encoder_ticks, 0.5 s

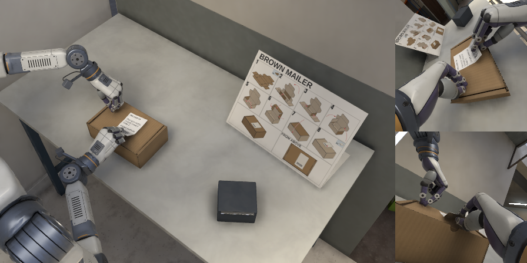R joints 8 0 -57 91 89 58 -84, 522 74 103, 88 5 -46, 47 -9 88, 0, tips 16 41 124, 19 51 126, 6 45 63, -10 43 56, -22 42 51. L joints 65 46 -75 83 99 -56 -47, 586 180 96, 1 0 -100, -29 96 -1, 0, tips 15 -41 124, 23 -50 125, 6 -49 124, -10 -41 60, -22 -40 55. Torso joints 728. Base. Camera -1 -675 1219, 48 38 -79, 63 -78 0
2141,2051,1395,3078,3065,2713,1095,0,16,41,124,19,51,126,6,45,63,-10,43,56,-22,42,51,2785,2567,1196,2990,3178,1411,1514,0,15,-41,124,23,-50,125,6,-49,124,-10,-41,60,-22,-40,55,728,0,0,2048

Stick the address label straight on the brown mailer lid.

2142,2050,1396,3077,3065,2712,1093,0,20,50,121,19,40,121,6,45,63,-10,43,55,-21,41,51,2778,2566,1194,2984,3178,1414,1507,0,19,-70,109,19,-36,119,5,-36,117,-10,-42,58,-22,-41,52,727,0,0,2048
